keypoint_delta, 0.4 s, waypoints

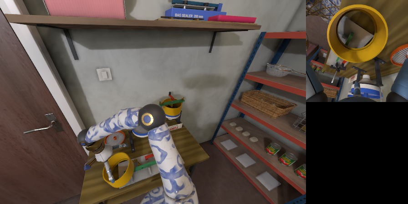R -232 623 329, 25 96 8, -34 1 94, 142, tips 0 -108 127, 96 55 129, -93 54 130. Base. Camera 1622, 0 53 85, 100 0 0

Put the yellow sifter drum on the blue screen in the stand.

R498517497500500500499499500t500500500i499500500m498501498 B500500500
